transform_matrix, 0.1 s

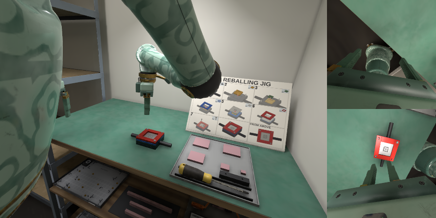R 440 -312 957, 0 0 -100, -100 7 0, 30. L 408 45 952, 0 0 -100, 0 -100 0, 110. Base. Camera -174 -303 1190, 93 -12 -35, -11 -99 5
right matrix: -0.072 -0.997 -0.001 0.440 -0.997 0.072 0.004 -0.312 -0.004 0.002 -1.000 0.957; gripper: 0.030
left matrix: 1.000 0.000 -0.001 0.408 0.000 -1.000 0.000 0.045 -0.001 0.000 -1.000 0.952; gripper: 0.110
base: 0.000 0.000 0.000

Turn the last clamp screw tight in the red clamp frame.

done
